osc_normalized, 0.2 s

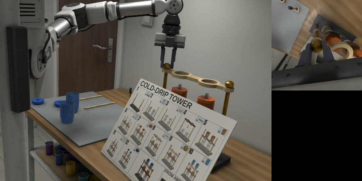R 770 -136 301, 1 0 -100, 52 -86 0, 27. Base. Camera -218 -710 548, 77 56 -30, 60 -79 8

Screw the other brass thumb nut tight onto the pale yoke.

[0.002, -0.002, -0.001, 0.001, -0.003, -0.649, 0.70, 0.000, 0.000, 0.000]
